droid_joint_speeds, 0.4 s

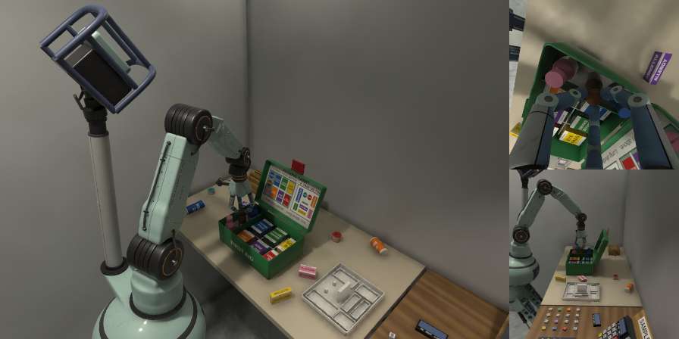R joints -20 17 112 -6 43 24, 406 148 128, 1 -1 -100, 100 0 1, 25, tips 0 -20 146, 17 10 146, -18 11 146. Torso joints 277. Base. Camera -263 -696 962, 57 64 -51, 75 -67 -1

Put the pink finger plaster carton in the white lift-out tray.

[0.41, -0.14, 0.04, 0.09, 0.10, 0.03, 0.58, 0.000, -0.046, 0.001, 0.040, 0.023, 0.000, -0.037, 0.021, 0.001, 0.000, 0.000, 0.000, 0.000]
